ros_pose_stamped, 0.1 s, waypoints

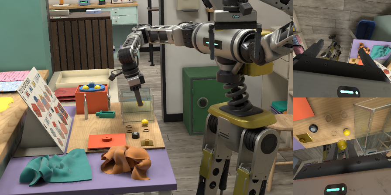R 288 -277 130, -22 5 -97, -37 -93 4, 30. L 339 420 444, 0 0 -100, 84 -54 0, 110. Base. Camera 1163 1461 697, -45 -85 -27, -88 47 -4
right_pose: {position: {x: 0.2883, y: -0.2769, z: 0.1305}, orientation: {x: -0.975, y: 0.188, z: 0.116, w: 0.004}}
right_gripper: {position: 0.0297}
left_pose: {position: {x: 0.3395, y: 0.4203, z: 0.4440}, orientation: {x: 0.876, y: 0.482, z: -0.001, w: 0.001}}
left_gripper: {position: 0.1100}
base: {forward: 0.0000, left: 0.0000, turn_left: 0.000}

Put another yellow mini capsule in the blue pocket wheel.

right_pose: {position: {x: 0.2906, y: -0.3087, z: 0.1715}, orientation: {x: -0.961, y: 0.253, z: 0.111, w: -0.003}}
right_gripper: {position: 0.0267}
base: {forward: -0.0005, left: 0.0001, turn_left: 0.000}
